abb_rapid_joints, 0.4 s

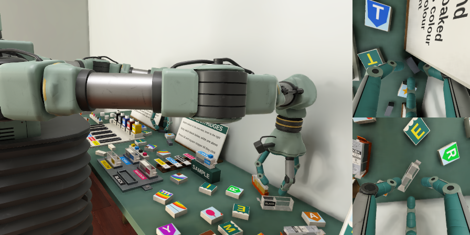R joints 94 43 -100 55 -115 103 106, 611 -415 67, 0 0 -100, 59 81 0, 45, tips 0 -30 147, 26 15 147, -26 15 147. L joints 87 24 -92 58 -131 103 39, 657 233 33, 9 12 -99, 81 58 14, 33, tips 0 24 147, 21 -12 146, -21 -12 146. Torso joints 266. Base. Camera 42 -746 390, 56 79 -26, 82 -56 5
T_ROB_R: MoveAbsJ [94.1,42.9,-100.4,55.5,-115.1,102.6,106.3], vmax, fine, tool0;
T_ROB_R: g_MoveTo 44.8;
T_ROB_R: Set_thumb [0.0,-30.5,146.7];
T_ROB_R: Set_index [26.3,15.1,146.6];
T_ROB_R: Set_middle [-26.5,15.0,147.0];
T_ROB_L: MoveAbsJ [87.0,23.9,-92.2,58.3,-131.3,102.9,38.8], vmax, fine, tool0;
T_ROB_L: g_MoveTo 32.6;
T_ROB_L: Set_thumb [0.0,24.3,146.7];
T_ROB_L: Set_index [21.0,-12.5,146.5];
T_ROB_L: Set_middle [-20.8,-12.3,146.4];
Set_torso [266.0];
Set_base [0.0,0.0,0.0];

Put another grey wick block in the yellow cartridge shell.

T_ROB_R: g_MoveTo 44.5;
T_ROB_R: Set_thumb [0.0,-30.6,146.7];
T_ROB_R: Set_index [26.0,15.3,146.7];
T_ROB_R: Set_middle [-26.0,15.1,147.0];
T_ROB_L: MoveAbsJ [85.3,23.0,-92.4,56.5,-131.8,101.7,40.4], vmax, fine, tool0;
T_ROB_L: Set_thumb [0.0,24.6,146.9];
T_ROB_L: Set_index [21.3,-12.7,146.6];
T_ROB_L: Set_middle [-21.1,-12.6,146.5];
